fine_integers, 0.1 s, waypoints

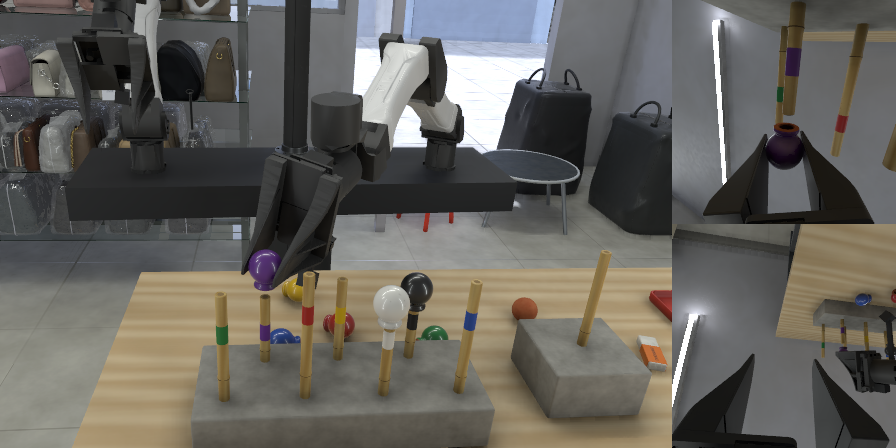R 379 -300 1031, 80 0 -60, 1 100 0, 58. L 676 -111 960, 85 -52 -6, 50 85 -17, 33. Camera 1199 -141 1252, -89 18 -41, 17 98 5
37892,-30043,103070,88,22137,18,5842,67625,-11117,96025,3073,16335,-5510,3274

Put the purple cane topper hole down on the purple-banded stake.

37901,-30027,103065,54,22219,25,5842,67652,-11096,94731,2975,16255,-5451,2331
